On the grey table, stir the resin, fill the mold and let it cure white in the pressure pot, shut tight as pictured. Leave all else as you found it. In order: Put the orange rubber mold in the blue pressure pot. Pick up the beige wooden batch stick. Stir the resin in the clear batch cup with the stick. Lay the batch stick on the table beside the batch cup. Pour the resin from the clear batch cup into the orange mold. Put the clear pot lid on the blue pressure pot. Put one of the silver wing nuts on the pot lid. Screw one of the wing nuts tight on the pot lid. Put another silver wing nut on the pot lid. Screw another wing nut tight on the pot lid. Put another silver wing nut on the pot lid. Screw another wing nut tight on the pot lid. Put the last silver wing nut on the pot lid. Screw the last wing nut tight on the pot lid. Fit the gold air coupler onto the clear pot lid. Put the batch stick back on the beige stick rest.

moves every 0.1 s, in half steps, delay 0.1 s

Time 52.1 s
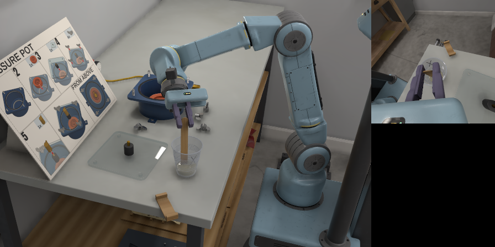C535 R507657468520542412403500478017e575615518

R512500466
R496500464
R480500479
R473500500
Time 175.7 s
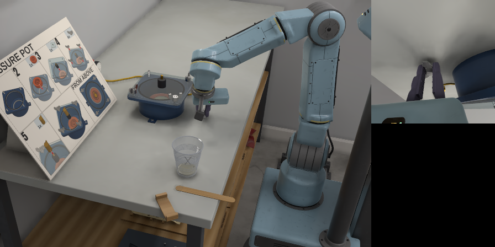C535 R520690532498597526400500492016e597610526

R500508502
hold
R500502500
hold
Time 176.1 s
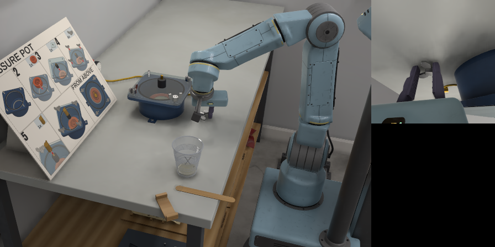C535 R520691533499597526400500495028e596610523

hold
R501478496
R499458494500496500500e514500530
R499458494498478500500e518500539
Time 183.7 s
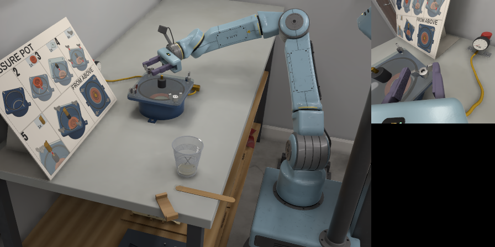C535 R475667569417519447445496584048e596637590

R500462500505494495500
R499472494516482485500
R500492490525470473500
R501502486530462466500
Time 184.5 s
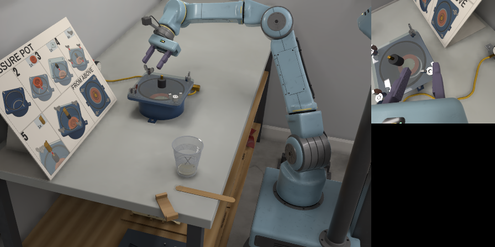C535 R476662566456562436416496554045e579630576

R503504488551454472500
R500504490552454479500
R500504492553456485500
R499502494556456490500
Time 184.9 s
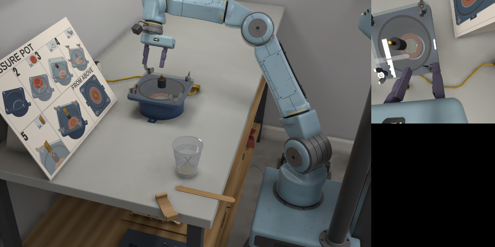C535 R477663564485586452403497525045e563633570

R497500493557454494500
R497500495552458497500e483488457
R497500497543466499500
R498500500529478498500
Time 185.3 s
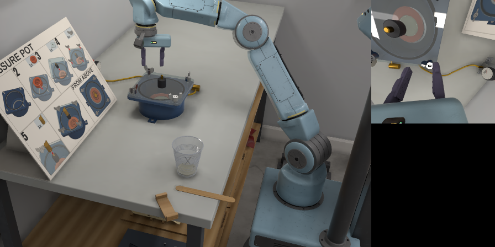C535 R476663563499600491401498489045e556631559

R498500500513490499500
hold
R500500500
hold
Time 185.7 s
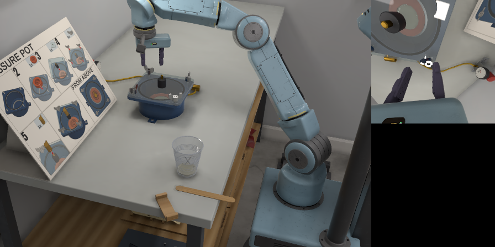C535 R476663563500600500402500482045e555630556

hold
R498514498500498500500
R494526499
R494528501
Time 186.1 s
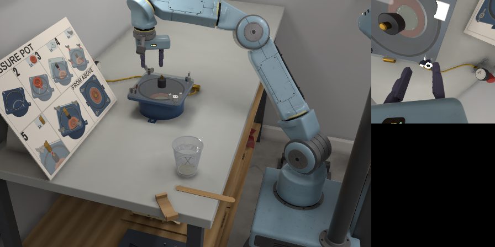C535 R476665563500600500402500481045e556630557

R496522507
R498512526
R498506545
R511502543
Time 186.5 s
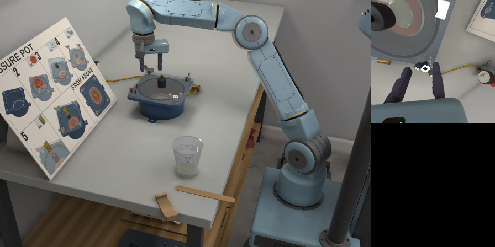C535 R475669566500600500402500481045e555631558

R527500526
R538498513
R541500499e545478502
R536498475e541478493
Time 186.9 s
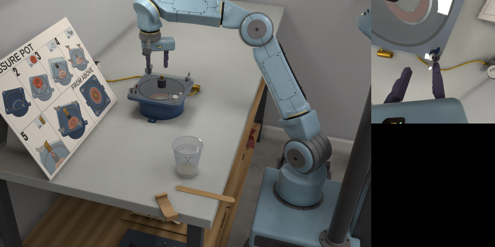C535 R480669571500600500402500481045e560629560

R524498456e528478484
R505500450e510486482
R491500459e493498486
R470500471e471512493
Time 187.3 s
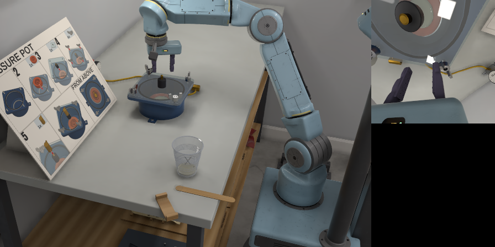C535 R484669563500600500402500481045e566625558

R456500486e455522500
R458502503e456526505
R467502521
R480502543
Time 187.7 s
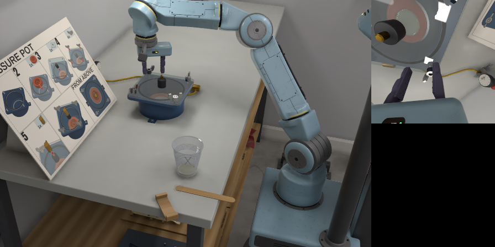C535 R477669561500600500402500481045e558629557

R495502552
R513502544
R530500529
R541498511
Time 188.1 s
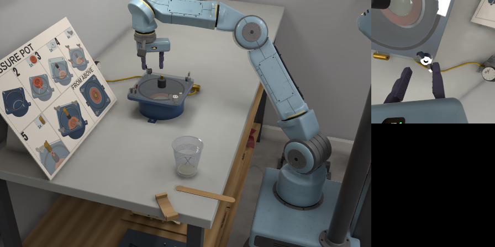C535 R476669570500600500402500481045e556632560

R542500497
R533500472
R521500453e526480485
R503498449
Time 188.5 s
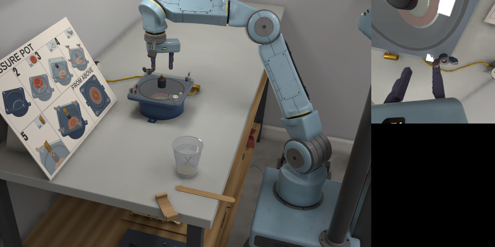C535 R484670568500600500402500481045e565627559

R488500461
R467502472
R456500488
R457502507
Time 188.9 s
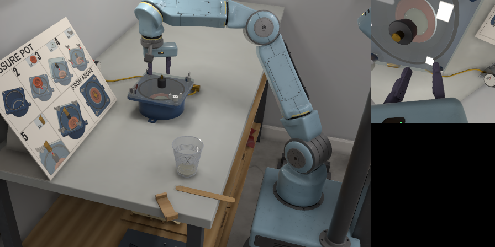C535 R480669561500600500402500481045e563626557

R470502526
R484502546
R497502552
R517500545
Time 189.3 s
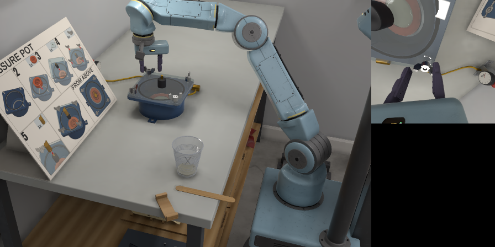C535 R475670567500600500402500481045e555631559

R533500526
R541498507e546478506
R541500493e545476500
R531500470e536476487
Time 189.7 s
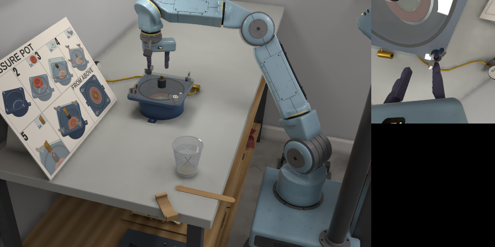C535 R480670571500600500402500481045e561629561

R520500449e523480479
R501500449e506492483
R484498462
R466500478
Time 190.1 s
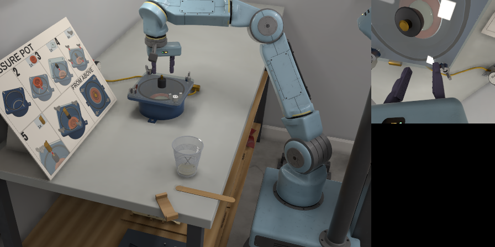C535 R484670562500600500402500481045e566625558

R457502492
R459502511
R471502530
R486500544
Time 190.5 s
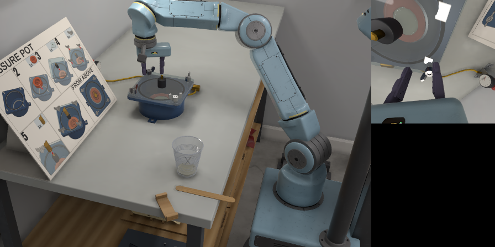C535 R476670562500600500402500481045e558629558

R499502551
R520502541
R536500524
R542498505
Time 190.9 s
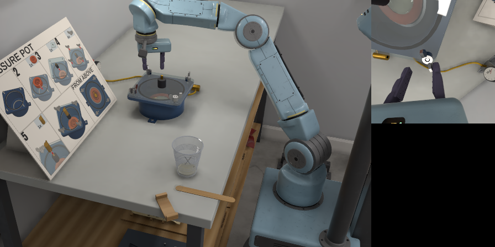C535 R477670571500600500402500481045e557631561

R539500490e541476499
R528500467e533480491
R515500450e521482480
R497500448e500492482
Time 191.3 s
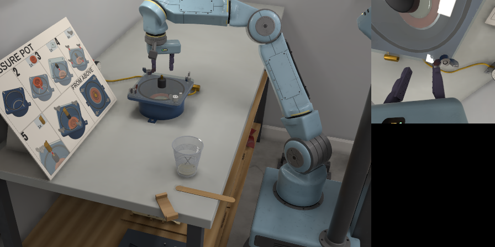C535 R484670567500600500402500481045e565626560

R480500463e482504490
R465502482e466516498
R456500494e456524503
R462500514e459526509
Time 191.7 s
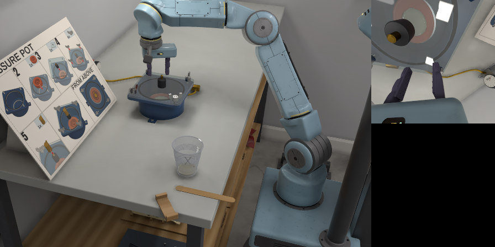C535 R480670561500600500402500481045e562627558

R477502532
R490502528
hold
hold
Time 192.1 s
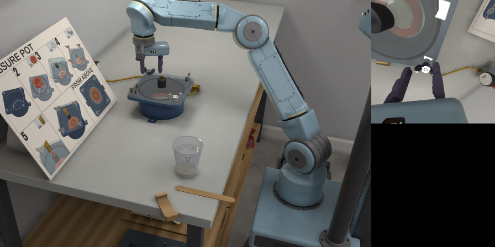C535 R475670565500600500402500481045e556631559

hold
R505500503502500500460
R507502504500500500460
R506502501500500500460
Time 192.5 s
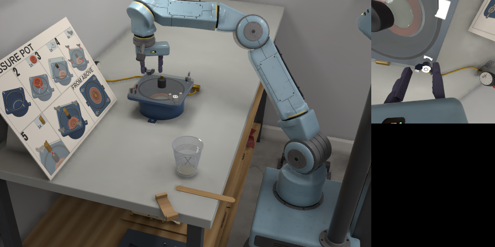C535 R476670565500600500402500481041e556631559

R504502501500502500464
R502500500500508500500
R498500500500514500500
R498500502500526500500
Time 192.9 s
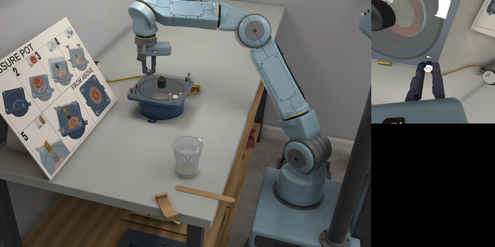C535 R477671566500600500401500483017e557630560

R498500502500538500500
R498500502500546500500
R498500502500546500500
R498500502500540502500
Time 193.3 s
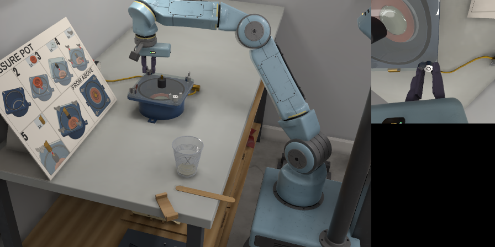C535 R477671566500600501401500512017e557630558

R498500502500530502500
R498500500500518500500
hold
hold
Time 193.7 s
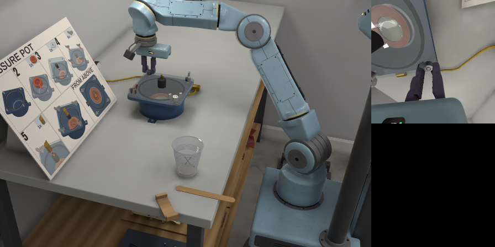C535 R477671567500600501404500527017e557630558

R497500497500498502510
R497500497500492502500
R497500497500486500500
R500496498500484500500
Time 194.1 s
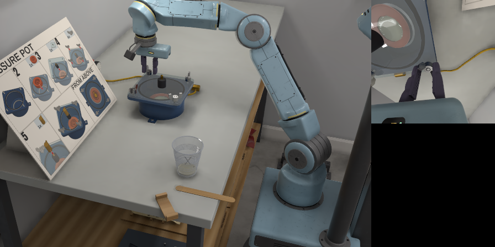C535 R476671566500600500403500523027e557629558

R498474500e494504501
R495454497500502500500e485506495
R489458477500526500500
R483476455500550500518
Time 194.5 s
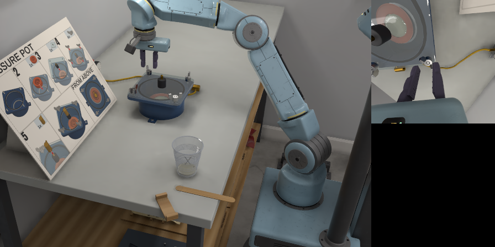C535 R475664565500600500402500521027e555630557

R476492435500566500500
R470502424500576500500
R469504417500576500500
R467506417500576502500
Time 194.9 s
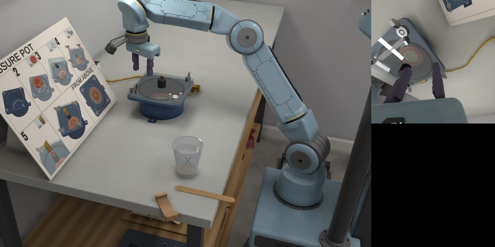C535 R470663551501600501425500566045e550631549

R472506430500564502500e474512472
R481504449498548500500
R490502473498528500500
hold
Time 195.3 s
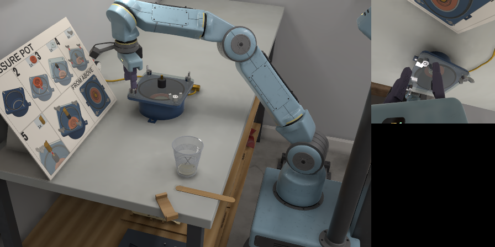C535 R465664537501600500459500591045e544633542

hold
hold
R510504500500500500485
R520512502500502500500
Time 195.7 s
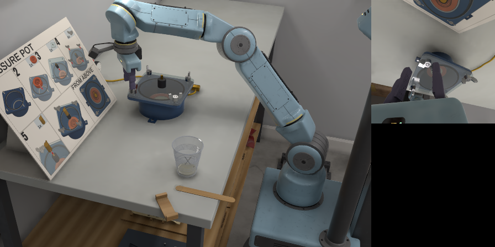C535 R465664537501600500461500592045e544633542

R518520502
R508528500
R502528498
R500520500
